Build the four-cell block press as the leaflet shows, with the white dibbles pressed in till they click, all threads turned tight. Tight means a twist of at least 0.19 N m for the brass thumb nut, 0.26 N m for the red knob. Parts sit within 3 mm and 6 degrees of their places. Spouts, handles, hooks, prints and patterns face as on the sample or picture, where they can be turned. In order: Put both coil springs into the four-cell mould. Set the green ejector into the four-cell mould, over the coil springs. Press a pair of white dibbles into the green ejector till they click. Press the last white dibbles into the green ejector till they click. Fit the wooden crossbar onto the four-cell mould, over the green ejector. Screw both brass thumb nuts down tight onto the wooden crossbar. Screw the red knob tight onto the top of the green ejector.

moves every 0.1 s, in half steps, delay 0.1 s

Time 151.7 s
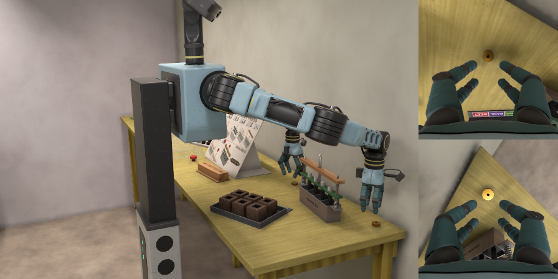C514 R629638560499600500447500415036t519474631i519526631m481526631r481474631e574558511 L582639655500600500567500426037t518526631i519473631m481474631r481527631e513565685

R497500499
hold
hold
R498518501 L497518499
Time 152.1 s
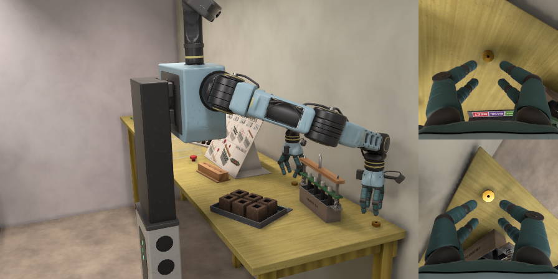C514 R629639560500600500446500416036t519474631i519526631m481526631r481474631e574558512 L582639655500600501568500426037t518526631i519473631m481474631r481527631e513565685

R498536501500502500500 L496538500498502501500
R496554500 L496556500
R496558500 L496560500
R496548500 L496548500499500498500
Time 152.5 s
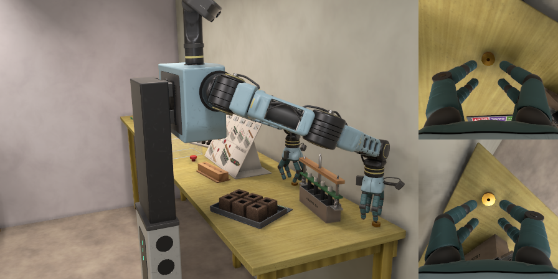C514 R629645560500600500446500416036t519474631i519526631m481526631r481474631e574561514 L582645655499600500567500426037t518526631i519473631m481474631r481527631e514567684

R497534499 L495532498
R497516499499500498500 L496516497
L497506499
R496500500
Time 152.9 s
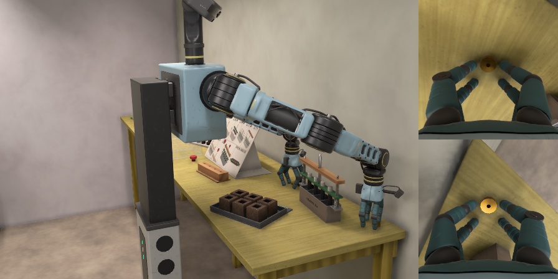C514 R629651560500600500446500416036t519474631i519526631m481526631r481474631e573564517 L581651655500600499567499426037t518526631i519473631m481474631r481527631e514570682

hold
hold
Rt500511500i500489500m500489500r500511500 L498500501t500489500i500511500m500511500r500489500
R496500500498498501500t500506499i500491498m500491498r500510498 Lt500496499i500506499m500506499r500494499
Rt500513496i500480494m500480494r500520494 Lt500490497i500516495m500517495r500484495
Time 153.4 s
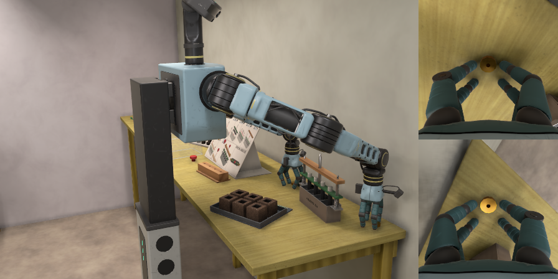C514 R629651560500600500446500416032t519476631i519525631m481525631r481475631e573564517 L581651655500600500567500426033t518524631i519475631m481475631r481525631e514570682

Rt500517493i500474489m500475489r500526489 Lt500484494i500524490m500525490r500476490
R496500500500500500500i500476490r500521491 L498500501t500483494i500524490m500524490r500476490
Rt500517494i500476490m500487494 Lm500515493r500485493
Rr500510495 Lt500484494i500523490m500510495r500490495
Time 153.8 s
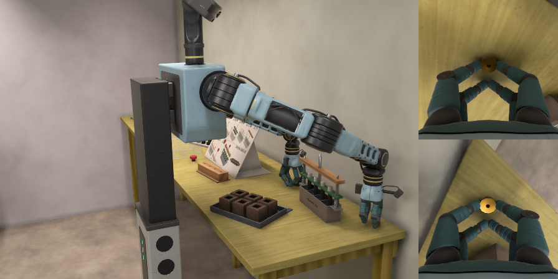C514 R629651560500600499446499416020t519482630i519518630m481506626r481494626e573564517 L581651655500600499567499426020t518518630i519482629m481495626r481506626e514570682

R497498499
hold
hold
R497478499 L497478499
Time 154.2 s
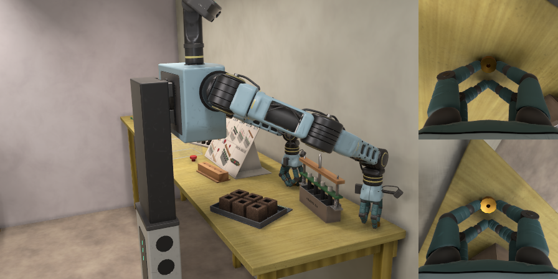C514 R628651560500600499446499416020t519482630i519518630m481505626r481494626e573564517 L581651655500600499567499426019t518518630i519482630m481495626r481506626e514570682

R497452499 L499452498501498502500
R497416499 L500418496501490502500
R497388499t500515494i500474488 L501392488500476500500
R497372499 L503376479500452500500
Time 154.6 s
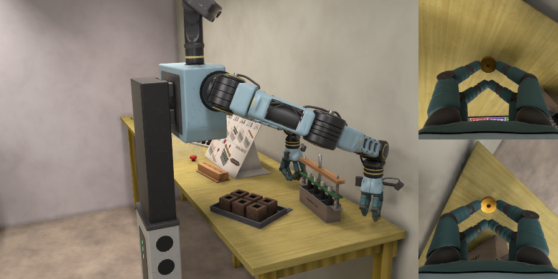C514 R628642560500600500446500416020t519483630i519519631m481505626r481494626e574561514 L582642655500600500569500428019t518518630i519482630m481495626r481506626e514567684

R497364499 L507372470500428500500
R498362501 L512378461501408502500
R498362501 L513388455501396502500
R497362499 L514404453501390502500
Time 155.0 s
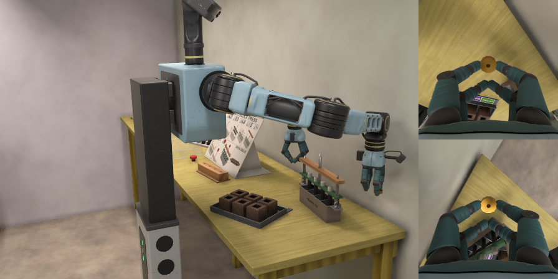C514 R628619560501600500446500416020t519483630i519519631m481505626r481494626e574552507 L583621649500600500593500464019t518518630i519482630m481495626r481506626e515561686

R493362499500494500500 L513420451500390500500
R476370496501478497500 L511434452500390500500
R454384494503458492500 L511444452500388500500
R428408491502434486500 L511450452500388500500
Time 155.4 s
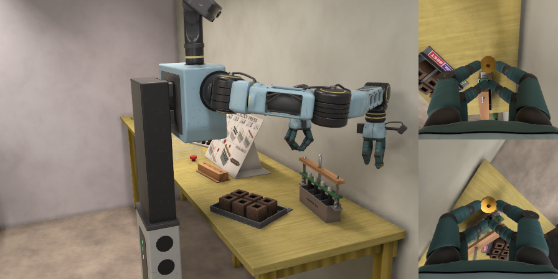C514 R627597559502600500452501412020t519483630i519519631m481505626r481494626e574544503 L586608641500600500596500528019t518518630i519482630m481495626r481506626e520558682

R409434488501414479500 L511454452500388500500
R396460485497400477500 L511460452500388500500
R392480485494394474500 L511464452500388500500
R398492489488390477500 L512466453500388500500
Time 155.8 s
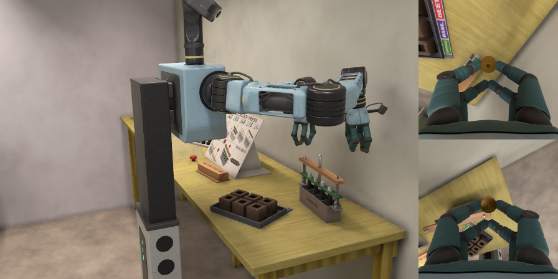C514 R612586557514599504501504400020t519483630i519519631m481505626r481494626e568540490 L589600633499600500557500582019t518518630i519482630m481495626r481506626e525557676

R411496491486390480500e457490450 L512468453502390499500e528478461
R428498496481390485500e469490466 L511472459502402499500e524474468
R447498497479394490500 L508474467501418497500e520480472
R466500499479406495500 L504482478499440498500
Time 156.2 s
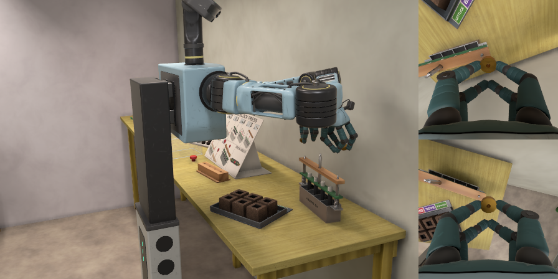C514 R598585555523597507561492421020t519483630i519519631m481505626r481494626e560538480 L591595625499600501498499600019t518518630i519482630m481495626r481506626e530554669

R481500503481422498500 L503488487499462498500
R493500504483436502500
R501498506485440505500
R511498508485430510500 L496498502500498500500
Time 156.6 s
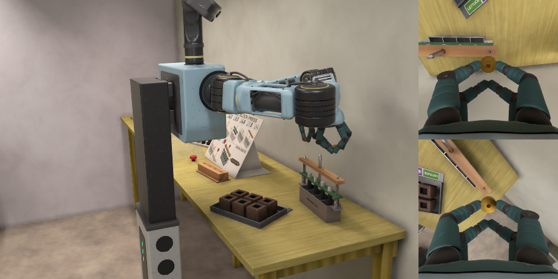C514 R595586555521598507590484459020t519483630i519519631m481505626r481494626e559538480 L592593622500600501476499597019t518518630i519482630m481495626r481506626e531553666

R521498510482416513500 L496498500
R528502511481404516500
R533508512482398518500t500514495
R531520513486406516500
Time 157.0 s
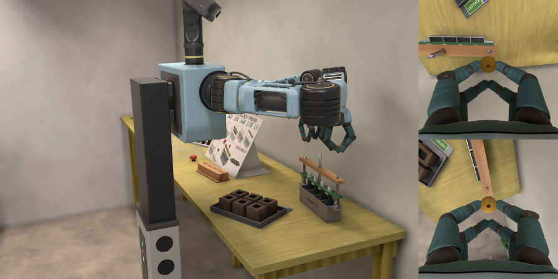C514 R599586557509599504599490509020t519483630i519519631m481505626r481494626e563538484 L592593622500600501476499597019t518518630i519482630m481495626r481506626e532553666

R526530512491420513500
R514532506496448509500
R504528503
R498516501498490501500
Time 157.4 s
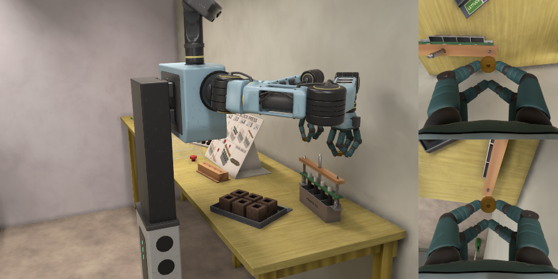C514 R603591558500600501587500550020t519482630i519518631m481505626r481494626e567540490 L592593622500600501476499597019t518518630i519482630m481495626r481506626e532553666

hold
hold
hold
hold
hold
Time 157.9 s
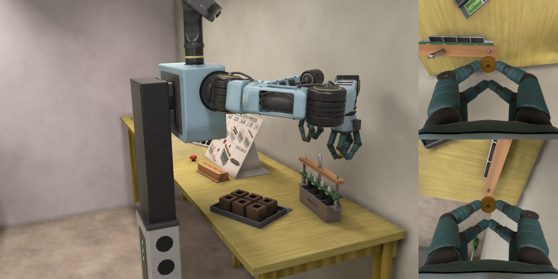C514 R604593558500600500585500552020t519482630i519518631m481505626r481494626e568540491 L592593622500600501476499597019t518518630i519482630m481495626r481506626e531553666

hold
R496498502 L496498502
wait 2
R496512504 L496512504
R496528504e501504502 L496528504
R494542505e501508502 L494544505497500499500
R494550505e502512504 L496550504
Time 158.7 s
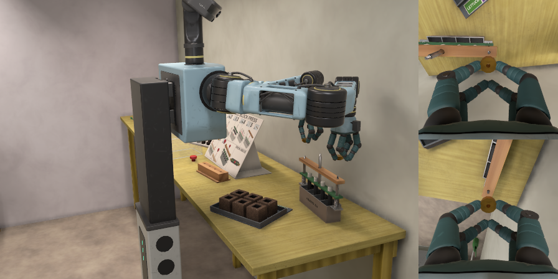C514 R603595559500600500585500552020t519482630i519518631m481505626r481494626e568541491 L592595622500600501476499597019t518518630i519482630m481495626r481506626e531554667

R494550505e502514504 L494550505
R496544504 L496544504
R496534502 L495536503
R496524502 L496524502
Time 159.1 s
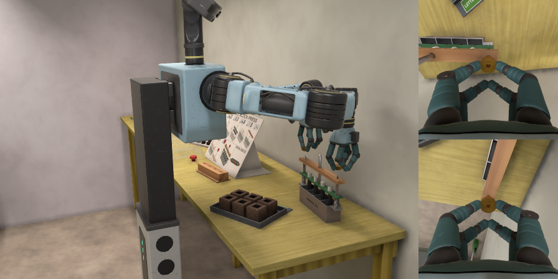C514 R603603559500600500585500552020t519482630i519518631m481505626r481494626e568543491 L592604623500600500476500597019t518518630i519482630m481495626r481506626e530558667

R496512500 L496512502
R496504502502500499500
hold
hold
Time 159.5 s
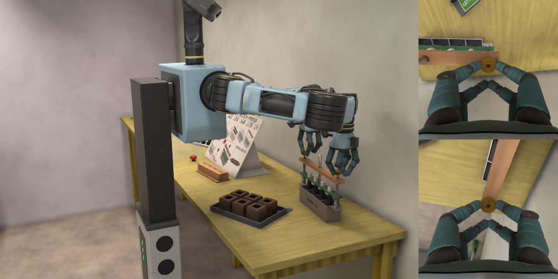C514 R603607559500600500585500552020t519482630i519518631m481505626r481494626e568544491 L592607623500600500476500597019t518518630i519482630m481495626r481506626e529559667

hold
R496500500 L496500500
R496504500 L496504500
R497508499 L496508500
R497508499 L498510501t500486495i500525489
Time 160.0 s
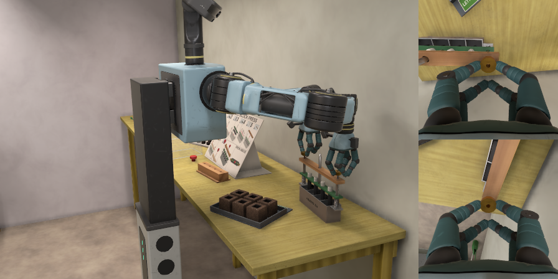C514 R603607559500600501585500552020t519482630i519518631m481505626r481494626e568544491 L591607623500600500476500597019t518518630i519482630m481495626r481506626e529560667

R498510501498500501500 L498510501
R497512499 L498510501
R498498501500500500500 L498498501
hold
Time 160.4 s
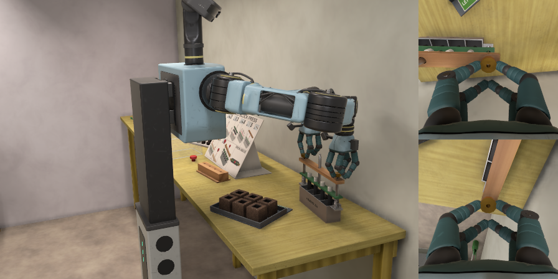C514 R603609559500600500585500552020t519482630i519518630m481505626r481494626e568545491 L592609623500600500476500597019t518518630i519482630m481495626r481506626e529560667

hold
hold
hold
hold
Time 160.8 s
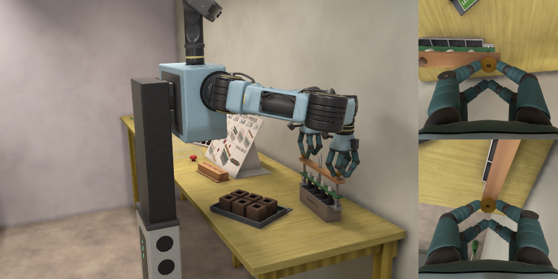C514 R603608559500600501585500552020t519482630i519518630m481505626r481494626e568544491 L592609623500600500476500597019t518518630i519483630m481495626r481506626e529560667

hold
R497502499498500501500
R497504499
R496504500
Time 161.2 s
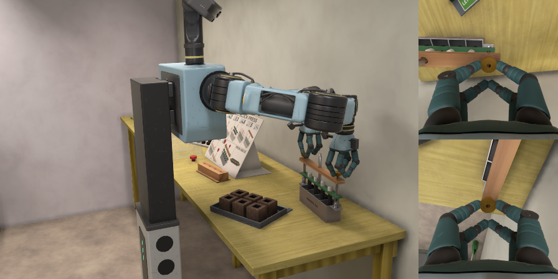C514 R603608559500600500585500552020t519482630i519518630m481505626r481494626e568544491 L592609623500600500476500597019t518518630i519483630m481495626r481506626e529560667

R496504502
R496504502
R498506501
hold
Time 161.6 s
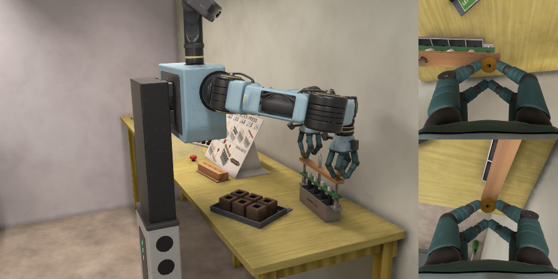C514 R603609559500600500585500552020t519482630i519518630m481505626r481494626e568545492 L592609623500600500476500597019t518518630i519483630m481495626r481506626e529560667

R496504502
hold
hold
hold
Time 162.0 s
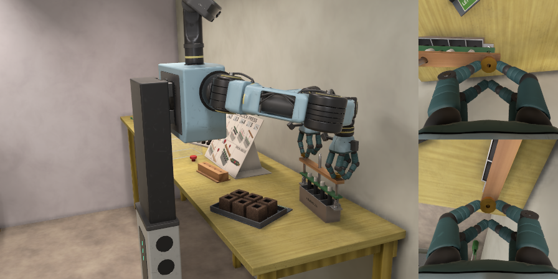C514 R603609559500600500585500552019t519482630i519518630m481505626r481494626e568545492 L591609623500600500476500597019t518518630i519483630m481495626r481506626e529560667

L496502502
L496506502
L496508502
hold
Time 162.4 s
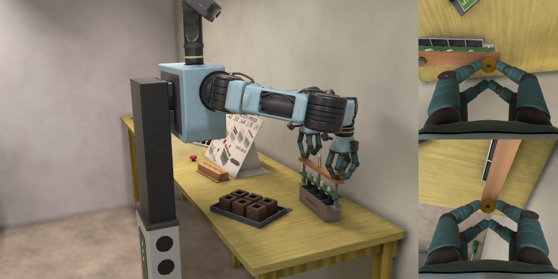C514 R603610559500600500585500552019t519482630i519518630m481505626r481494626e568545492 L591609623500600500476500597019t518518630i519483630m481495626r481506626e529560667

hold
R497504499499504498500 L497500499502504499500
R495504498499526498500t500523490i500465479m500480488r500520488 L497500495502524499500t500476489i500534480m500521487r500479487
R489504496500552500500t500527486i500460473m500475482r500525482 L497500490500552500500t500470483i500542470m500529478r500471478
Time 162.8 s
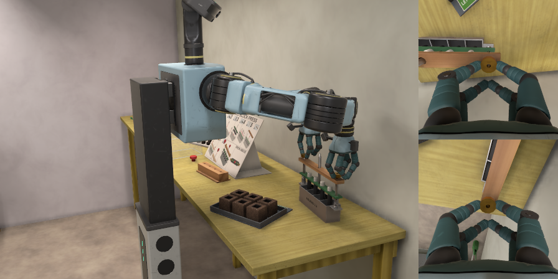C514 R603610559500600500588500548019t519482630i519517630m481505626r481494626e568545491 L591609623500600500480500598019t518518630i519483630m481495626r481506626e529560667

R484504495500588500500t500528486i500459473m500474482r500527482 L495502485500588500500
R480502496500616500500r500526482 L493502481500616500500t501470483i500543469m500529478r500471478
R477502498498632501500 L487500479500632500500i500544468m500529477
R477502503498638501500 L483500479500638500500t500469483r500470477
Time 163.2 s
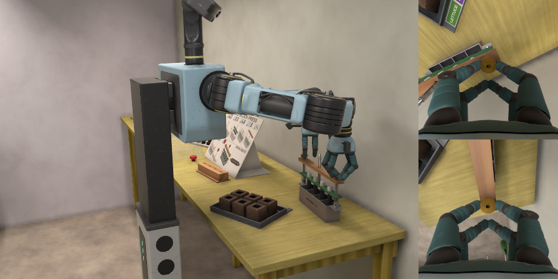C514 R601610559500600501600500500018t519483630i519517630m481505626r481495626e567545490 L591610620500600500529500596018t519517629i519483630m481495625r481505625e530559666

R479502506498640501500t500526487i500461474m500475482r500525482 L479500481500640500500
R480504510500640500500t500526488i500461475m500476483r500524483e503502505 L478500487500640500500
R482504513499640498500 L473500491500640500500
R485502514500640500500 L471502497500640500500
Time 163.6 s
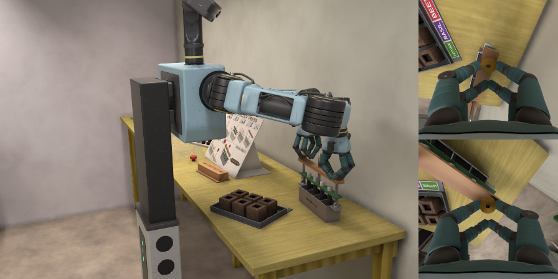C514 R597610560500600501568500427018t519482630i519517630m481505626r481495626e567546490 L588610617500600500590500543018t518517629i519483630m481495626r481505626e530556667

R488502517498642501500 L471502501500638500500
R494504519498642501500t500526488i500462476m500476484r500524484 L474502506500638500500t500470484i500543469m500529478r500471478
R499504521498642501500 L477502512501638502500
R503504519500642500500t500526488i500463477m500477485r500523485 L477500516501640502500
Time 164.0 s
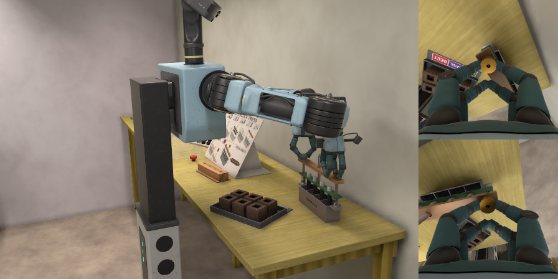C514 R596610563500600500492500400018t519482630i519516630m481505626r481495626e568547492 L584610617501600500593500462018t518517629i519483630m481495626r481505626e529554670

R506504517500642500500e510510520 L481500521500640500500
R508504516500640500500t500525489i500464478m500478485r500522485e511508521 L485500523500640500500
R511504512500640500500e510508520 L490502525500640500500
R513504509501640502500t500524489i499465479m500479486r500522486e508508516 L496502527501638502500t501471485i500542471m500528479r500472479
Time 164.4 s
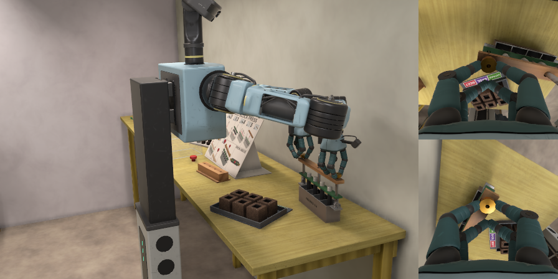C514 R598610566501600500421501439018t518482630i519516630m481505626r481495626e569549495 L582610620501600500534500406018t518517630i519483630m481495626r481505626e528552674

R515504504501642502500r500521486e506506513 L500500527501638502500
R516504501501642502500 L506500526501638502500
R516504496500642500500 L510500524500640500500
R516504492500640500500 L515502521500640500500
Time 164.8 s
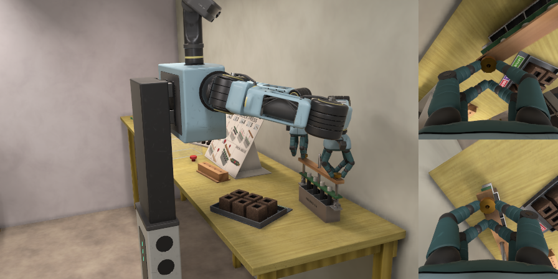C514 R601610567500600500401500517018t518482630i519516630m481505626r481495626e571550497 L582610624500600500454500411018t519517630i519483630m481495626r481505626e527550677

R514504488500640500500 L520502517500638500500
R512504485501640502500 L522500512500638500500
R509504482501642502500 L523500506500638500500
R505504479500638500500t501524489i499465479 L523502502500636500500
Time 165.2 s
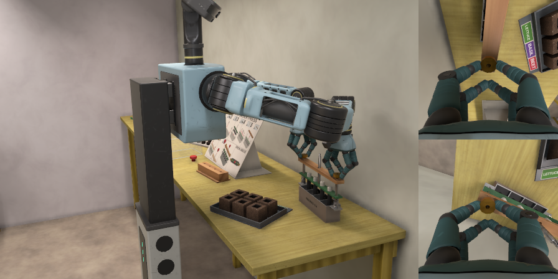C514 R604610566500600500446500584018t518482630i519517630m481505626r481495626e570551497 L585610627500600500403500474018t519517630i519483630m481495626r481505626e527548677

R502504481500620500500i499465479 L520502499502618499500i501541472m500527480r500473480
R499504485500596500500i499465479 L514500497502594499500
R497504490500560500500i499465479 L507500496502558499500
R496504496500530500500i499465479 L504502498500528500500
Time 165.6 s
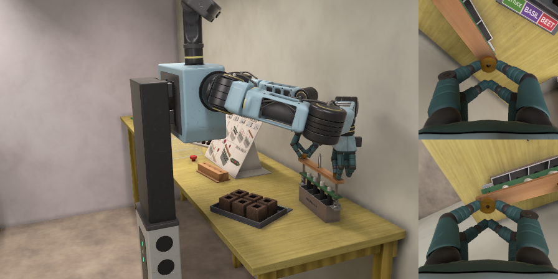C514 R605610563500600500511500599018t518482630i519517630m481505626r481495626e569552495 L589610627500600500408500540018t519517630i519483630m481495626r481505626e529547674

Ri499465479
Ri499465479
Ri499465479
Ri499465479
R496504502499486498500t500513496i499481492m500489494r500512494 L496502502500486500500t499485494i501524489m500515491r500485491
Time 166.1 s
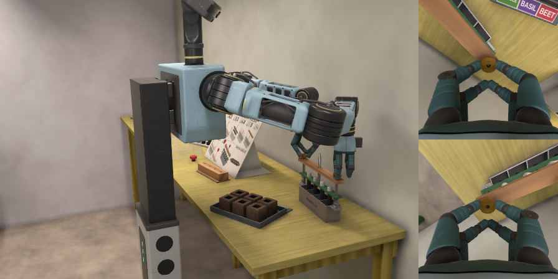C514 R605610562500600500518500598018t518482630i519517630m481505626r481495626e569553495 L589610626500600500412500547018t519517630i519483630m481495626r481505626e529546674

R496504504499464498500t499500500i500501500m500499500r500499500 L493502504500460500500t500501500i500501500m500499500r500499500
R496504509499432498500t500498500i500502500m500502500r500498500e506494508 L487502505500428500500t500502500i500498500m500498500r500502500
R494504514500400500500t500496500i500503500m500504500r500496500e508492512 L480502505500396500500t500503500i500496500m500496500r500504500
R492502520500376500500t501493500i500506500m500512501r500489501 L476502501500374500500t500506500i500493500m500489502r500511502
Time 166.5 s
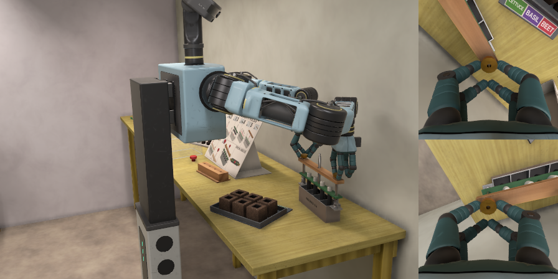C514 R605610563500600500493500600024t518480630i519520630m481507627r481492627e569552495 L588610627500600500403500523023t519520630i519481630m481492627r481507626e529547675

R489500519500366500500t500492500i500507500m500514503r500487503 L474500497500364500500t500507500i500492500m500486503r500514503
R484500517500364500500t500496501i500508501m500514504r500487504 L476500492500362500500t500506501i500495501m500487504r500514504
R482500513499364498500t500500501i500507501m500510503r500491503 L476498488500362500500t500501501i500498501m500491503r500510503
R479498511499364498500i500505501r500494501 L480498483500362500500m500494502r500506502
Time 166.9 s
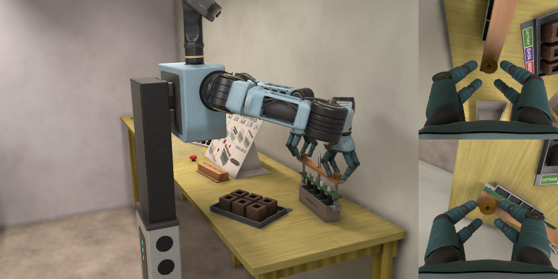C514 R603611566500600500424500565038t518473631i519527630m481520629r481479630e570551497 L584610626500600500416500446037t519528630i519474631m481479630r481520630e527548677

R477500507500362500500t500501500m500507502r500496501 L484500481500362500500r500504501
R474502502498362501500m500509502 L488500481500362500500t499498500e502520490
R476504496498362501500i500497500m500512503 L495502480500360500500
R478502491500364500500i500494500m500512503 L500502478500362500500m500499500
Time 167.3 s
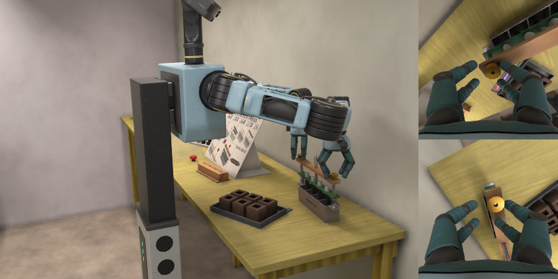C514 R600610568500600500401500489042t518474631i519533631m481522630r481475631e570551497 L582610623500600500483500402036t519526631i519474631m481475631r481525631e527550677

R478500488500364500500i500494500m500504501e496486488 L504500476500362500500
R479498486500364500500m500499500 L505498479500362500500
R481500485498362501500m500497499 L510498484500362500500
R485502483498362501500 L512502489500362500500
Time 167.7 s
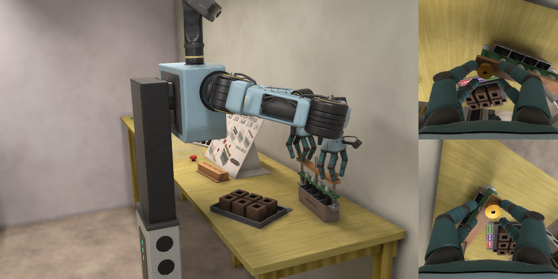C514 R597610565501600500439501421039t518474631i519529632m481528632r481470632e569549495 L583610619500600500561500421035t518525631i519474631m481475631r481525631e528553674

R491504482498362501500r500505499 L517502494500362500500
R493504481498360501500m500495499r500509499 L521504494500362500500i500504499r500504501
R496506479498360501500m500491499r500512499 L524502495500360500500i500507499m500510499
R504506476498360501500m500492499r500512499 L522502491500360500500i500507499m500512498
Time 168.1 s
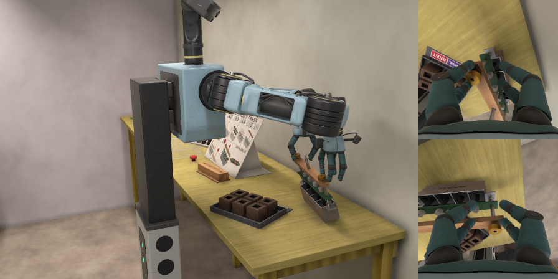C514 R596610563501600500516500401036t518474631i519526631m481530631r481470631e568547492 L586610619500600500600500490037t518525631i519472631m481465632r481525631e529555670

R510502475498362501500m500497500r500506499 L521498498502360499500m500510498
R512498480498362501500m500501500e500486496 L517498503501362497500m500502499
R513498487500364500500r500499500 L513498512499362498500m500499500
R517498494500364500500m500501500 L510498520499362498500m500498501
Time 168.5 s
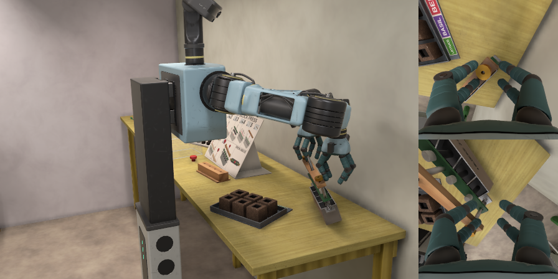C514 R598611559500600500583500445036t518474631i519526631m481525631r481479630e567546490 L590610618500600500574500567034t518525631i519476631m481476630r481526631e530556667

R520498499500362500500r500497501 L508500525500362500500i500499500
R520500504500362500500r500496501 L505502527500362500500
R519500506500362500500r500496501 L500504527500360500500
R515500508500374500500t500497500 L495506525500372500500i500499500m500504500
